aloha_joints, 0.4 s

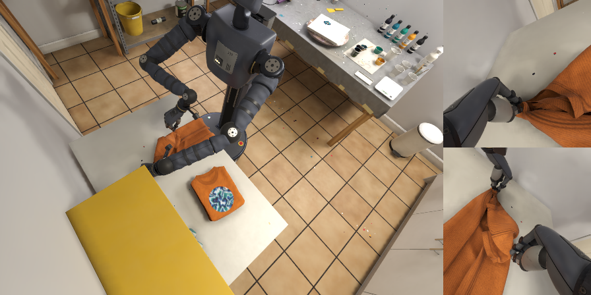R joints 57 21 -87 114 22 -105 103, 448 -28 73, 0 0 -100, 96 -29 0, 0, tips 14 45 123, 22 53 126, 3 49 125, -13 51 122, -28 53 109. L joints 65 11 -72 36 91 -48 -45, 698 66 26, 0 0 -100, -55 84 0, 0, tips 14 -46 123, 23 -52 126, 9 -54 128, -12 -47 122, -28 -49 109. Torso joints 705. Base. Camera 803 461 1040, -42 -21 -89, -65 74 13
[1.138, 0.189, -1.254, 0.634, 1.581, -0.841, -0.779, 0.00, 0.014, -0.046, 0.123, 0.023, -0.052, 0.126, 0.009, -0.054, 0.128, -0.012, -0.047, 0.122, -0.028, -0.049, 0.109, 0.999, 0.360, -1.518, 1.996, 0.391, -1.826, 1.789, 0.00, 0.014, 0.045, 0.123, 0.022, 0.053, 0.126, 0.003, 0.049, 0.125, -0.013, 0.051, 0.122, -0.028, 0.053, 0.109, 0.705, 0.000, 0.000, 0.000]

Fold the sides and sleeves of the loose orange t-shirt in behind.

[1.138, 0.189, -1.254, 0.635, 1.581, -0.841, -0.779, 0.00, 0.020, -0.081, 0.102, 0.018, -0.027, 0.114, 0.005, -0.038, 0.119, -0.012, -0.047, 0.122, -0.028, -0.049, 0.109, 0.998, 0.360, -1.537, 2.009, 0.359, -1.828, 1.796, 0.08, 0.014, 0.033, 0.124, 0.023, 0.061, 0.127, 0.002, 0.061, 0.126, -0.013, 0.061, 0.122, -0.029, 0.062, 0.110, 0.705, 0.000, 0.000, 0.000]
